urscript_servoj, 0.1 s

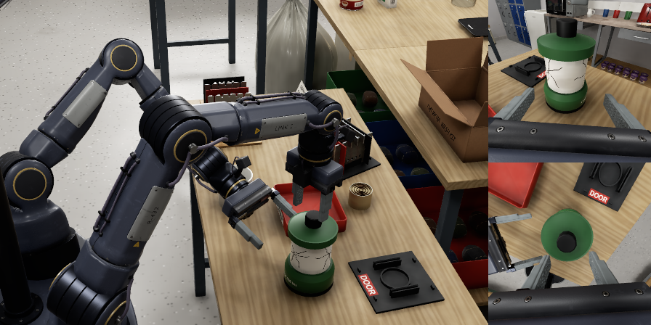R joints -27 36 -28 71 -4 78 173, 541 -187 1061, -1 0 -100, 20 -98 0, 60. L joints 5 56 19 99 83 32 27, 525 -92 938, 24 -91 -33, -97 -24 -5, 110. Torso joints 514. Base. Camera -139 -1038 1920, 43 70 -57, 86 -52 1
servoj([-0.4722, 0.6223, -0.4861, 1.2468, -0.0749, 1.3573, 3.0161]) # right
rq_move(115) # right
servoj([0.0815, 0.9727, 0.3292, 1.7316, 1.4437, 0.5528, 0.4650]) # left
rq_move(0) # left
set_torso([0.514])
set_base([0.000, 0.000, 0.0000])

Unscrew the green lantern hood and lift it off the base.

servoj([-0.6388, 0.7450, -0.8183, 1.1877, 0.1669, 1.3829, 3.0204]) # right
servoj([0.1222, 1.0378, 0.3783, 1.7392, 1.5869, 0.5281, 0.3398]) # left
set_torso([0.513])
set_base([0.000, 0.000, -0.0001])
